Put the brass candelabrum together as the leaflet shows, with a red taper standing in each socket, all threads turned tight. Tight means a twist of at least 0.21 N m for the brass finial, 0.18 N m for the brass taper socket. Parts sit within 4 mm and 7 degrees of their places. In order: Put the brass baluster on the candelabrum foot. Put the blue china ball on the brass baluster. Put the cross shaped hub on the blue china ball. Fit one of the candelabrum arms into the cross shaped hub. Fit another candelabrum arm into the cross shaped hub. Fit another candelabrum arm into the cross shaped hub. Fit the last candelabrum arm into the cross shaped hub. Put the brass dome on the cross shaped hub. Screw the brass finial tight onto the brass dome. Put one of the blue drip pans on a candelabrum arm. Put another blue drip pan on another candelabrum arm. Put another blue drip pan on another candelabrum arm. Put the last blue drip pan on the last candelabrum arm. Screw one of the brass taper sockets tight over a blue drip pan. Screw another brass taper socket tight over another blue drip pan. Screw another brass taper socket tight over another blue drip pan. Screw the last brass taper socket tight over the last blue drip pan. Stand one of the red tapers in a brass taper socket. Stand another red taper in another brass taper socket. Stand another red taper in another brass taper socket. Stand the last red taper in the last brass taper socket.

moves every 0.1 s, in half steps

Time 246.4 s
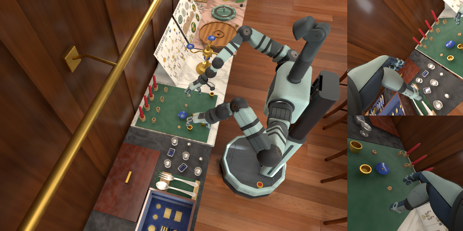C555 R519802494499600499401499483067t512499605i520578606m505579605r491534555e592717542 L521745406501600499594499465081t513510603i518411604m503411605r489410602e585711352

R433548409498492502500
R437550416500492502500
R443550426500492504500
R462542450
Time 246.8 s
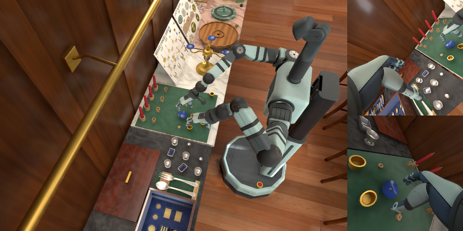C555 R506813475498600498403498477067t512499605i520578606m505579605r491534555e582730521 L521745406501600499594499465081t513510603i518411604m503411605r489410602e585711352

R480532474500498502500
R492516492
hold
hold
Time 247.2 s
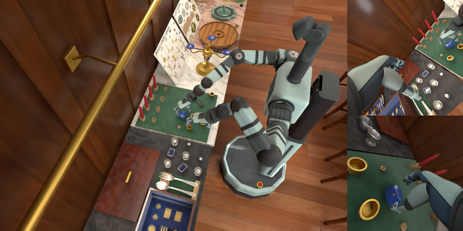C555 R504817473498600498403498477067t512499605i520578606m505579605r491534555e581735515 L521744406501600499594499465081t513510603i518411604m503411605r489410602e585711352

hold
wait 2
R504498504
R504498506
hold
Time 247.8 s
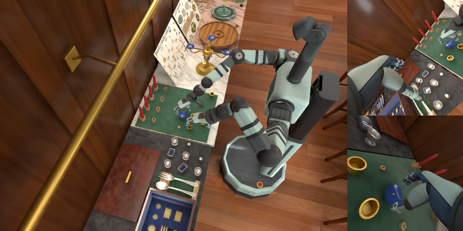C555 R504817474498600498403497477067t512499605i520578606m505579605r491534555e581735516 L521744406501600499594499465081t513510603i518411604m503411605r489410602e585711352

hold
hold
R502516502
R502534502500498500500
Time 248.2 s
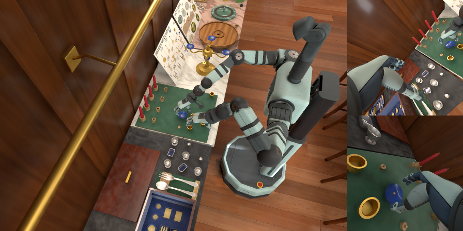C555 R504819474498600498403498477067t512499605i520578606m505579605r491534555e581736515 L521744406501600499594499465081t513510603i518411604m503411605r489410602e585711352

R504536500
R502524500500500502500
R502512502
hold
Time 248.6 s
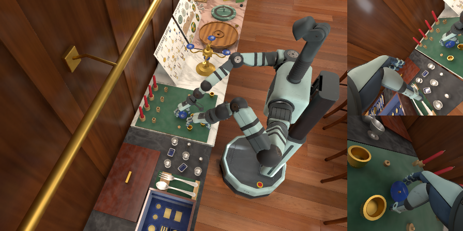C555 R504824474497600498403497477067t512499605i520578606m505579605r491534555e581741514 L521744406501600499594499465081t513510603i518411604m503411605r489410602e585711352

hold
hold
R502500502t501503500i500498500m500496501
R502502502t501507500i500495500m500495501
R504502500t500505500i500492500m500495500
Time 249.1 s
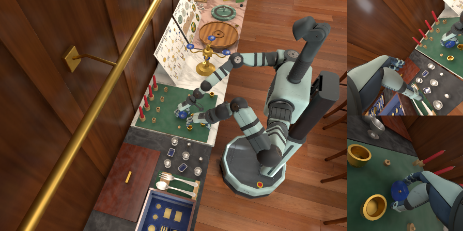C555 R504825474497600498403497477059t513504605i520575606m505575606r491534555e581741514 L521744406501600499594499465081t513510603i518411604m503411605r489410602e585711352

Rt500505500i500497500m500495500
Rt500504500i500497500m500496500
Rt500503500i500500499m500499500
Rt500503500i500499500m500499500r500500499
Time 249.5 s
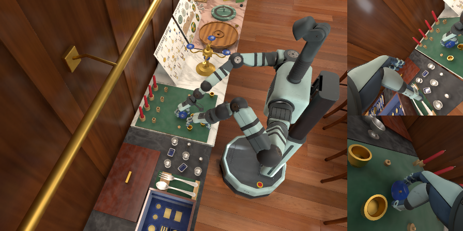C555 R504825474497600498403497477053t513506605i520572605m505572606r491534555e581741514 L521744406501600499594499465081t513510603i518411604m503411605r489410602e585711352

Rt500504500i500499500m500498499r500500498
Ri500498500m500497499
Rr500500498
hold
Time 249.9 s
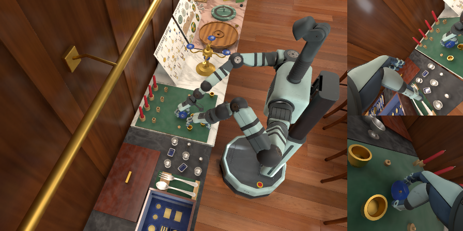C555 R504825474497600498403497477052t513507605i520571605m505571605r491534553e581741514 L521744406501600499594499465081t513510603i518411604m503411605r489410602e585711352

Rm500498500
hold
hold
R504482502e498496504
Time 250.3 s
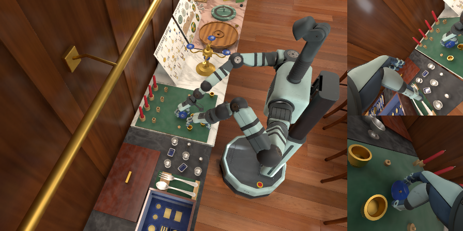C555 R504825474497600498403497476052t513507605i520571605m505571605r491534552e581741514 L521744406501600499594499465081t513510603i518411604m503411605r489410602e585711352

R506464506e500482516
R516442530
R528426556
R539420580
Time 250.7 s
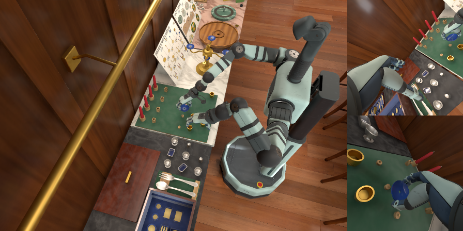C555 R507811482497600498403497476052t513507605i520571605m505571605r491534552e582731524 L521745406501600499594499465081t513510603i518411604m503411605r489410602e584711352

R547422594
R551428602
R553432604500500498500
R553436604e567456583
